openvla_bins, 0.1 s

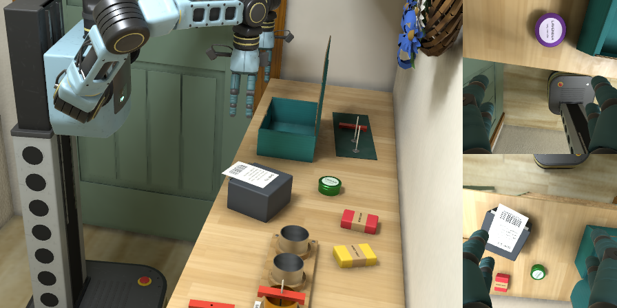R 27 -127 1447, -5 88 46, 7 -46 88, 112, tips 19 -66 131, 19 66 131, -19 66 131, -19 -66 131. L 94 -262 1905, -5 88 46, -7 46 -88, 112, tips 19 66 131, 19 -66 131, -19 -66 131, -19 66 131. Base. Camera 785, 5 -88 -47

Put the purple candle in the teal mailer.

128 128 128 128 128 128 255 128 128 128 128 128 128 128 128 128 128 128 128 128 128 128 128 128 128 255 128 128 128 128 128 128 128 128 128 128 128 128 145 119 131
